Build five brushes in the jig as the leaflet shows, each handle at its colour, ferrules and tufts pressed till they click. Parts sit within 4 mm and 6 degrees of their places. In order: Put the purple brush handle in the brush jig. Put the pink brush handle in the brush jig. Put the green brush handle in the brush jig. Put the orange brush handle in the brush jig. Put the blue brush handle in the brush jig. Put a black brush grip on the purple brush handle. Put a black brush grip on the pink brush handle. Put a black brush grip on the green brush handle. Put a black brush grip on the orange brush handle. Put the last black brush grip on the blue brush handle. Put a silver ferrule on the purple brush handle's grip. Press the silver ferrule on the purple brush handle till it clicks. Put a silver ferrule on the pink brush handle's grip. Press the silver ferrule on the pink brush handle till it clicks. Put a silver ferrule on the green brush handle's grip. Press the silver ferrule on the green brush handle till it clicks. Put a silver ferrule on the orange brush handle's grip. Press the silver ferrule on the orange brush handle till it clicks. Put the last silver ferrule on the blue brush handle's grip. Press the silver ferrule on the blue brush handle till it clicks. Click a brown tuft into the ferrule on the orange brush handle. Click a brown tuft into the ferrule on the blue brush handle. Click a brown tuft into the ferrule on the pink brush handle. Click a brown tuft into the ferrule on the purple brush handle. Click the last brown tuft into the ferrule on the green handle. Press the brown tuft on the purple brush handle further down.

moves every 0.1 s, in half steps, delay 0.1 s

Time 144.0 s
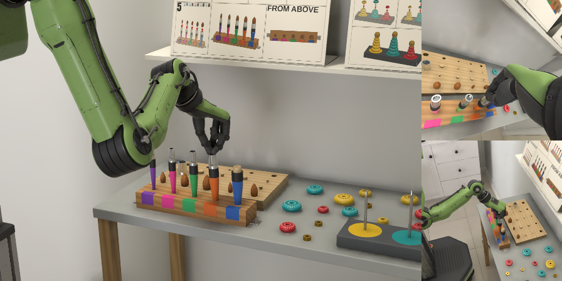C519 R496636639502600503583497555000t516544623i524549625m507549623r490541562e457605555

R510530489494504503500
R509518491493506505500r500501497
R509506493495508503500m498494497r500501497
R509496495496506501500t501517493
R506494497r500501498
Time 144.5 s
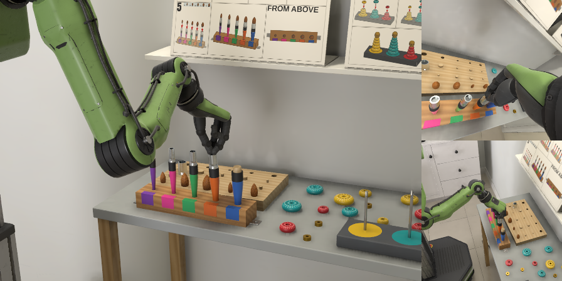C519 R496636639500600501585499552000t516544623i524549625m507549624r490541558e458606555

R502496498500502500500i497492497
Rr499501499
hold
R500498502t502515494r500501500
R499492504t501507496i499498498m500500498r500500502
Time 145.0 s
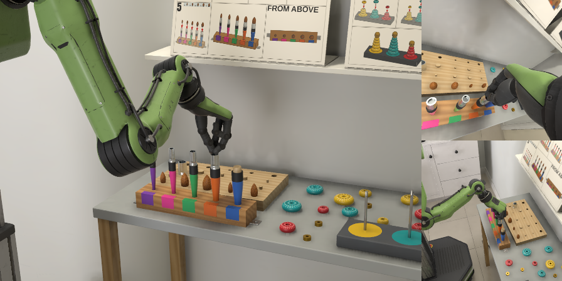C519 R497635638500600500586500551000t515545623i524550625m505549624r489543556e459605556

R496484512500498500500t500492500i500512501m501511500r500499505
R489482533500490500500t500482501i501516500m501519501r500497509
R481486554500480500500t500492502i500505500m501506502
R474494573500472500500t500489501i499508499m500508501r500499505
R470504585500468500500t500490500i499509500m500507500r500500503
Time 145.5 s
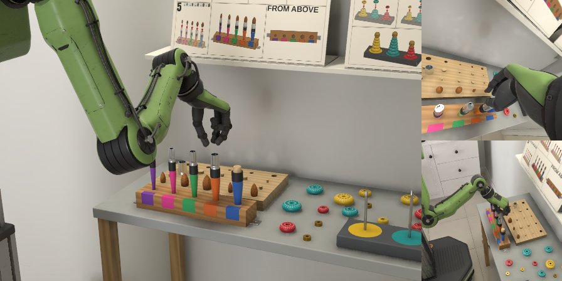C519 R495631645500600500582500557015t515532624i525562625m506563625r490540564e457607563

R467516590500466500500m500509500
R465524590500466500500
R464534588502468500500t500498500
R464544586502470500500
R465552582502474500500
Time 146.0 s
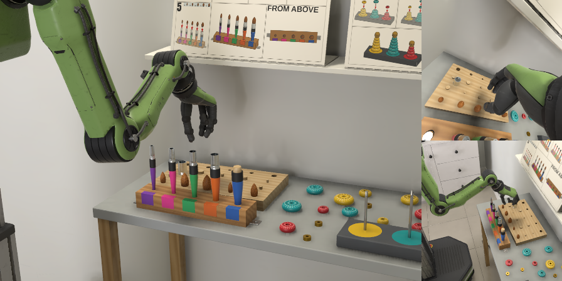C519 R487636669500600499560501580033t515523624i524571625m507570625r490540566e447610584

R465558578502476500500
R466562568500480500500
R472562559500484500500
R478552543502488500500
R484540526502492500500
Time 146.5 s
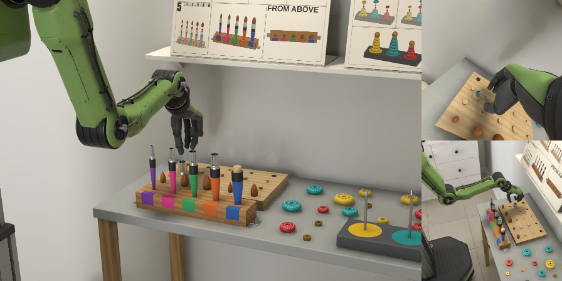C519 R478652689500600499542501591033t515523624i524571625m507570625r490540566e440607600

R492526511
R497514506
R498506502
hold
hold
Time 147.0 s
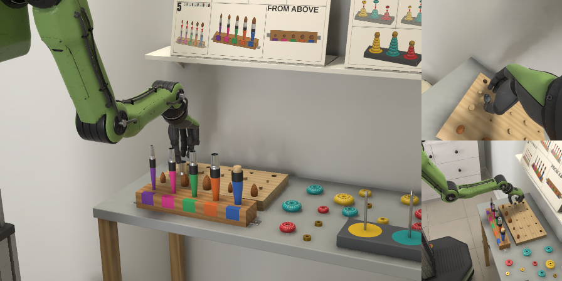C519 R476658693500600500538500592033t515523624i524571625m507570625r490540566e440606603

R500500500
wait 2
R500512500
R500524500t500504500i500495500m500496500
R500528500t500505500m500495500
R500524500i500495500m500495500
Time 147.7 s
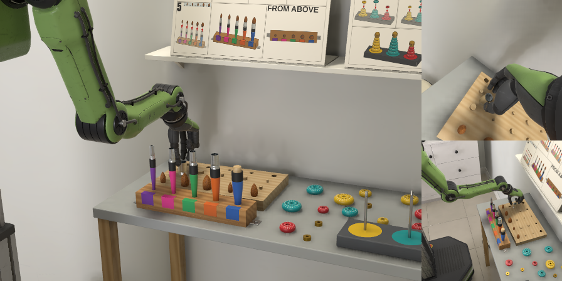C519 R475661693500600500538500592031t515524624i524570625m507570625r490540566e440606603

R500516498t500504500i500494500m500495500
R500508498t500503500i500495500m500495500
Rt500503500i500494500m500495500
Rt500499500i500499500m500495500
Rt500505499i499497499m500498499r500500499
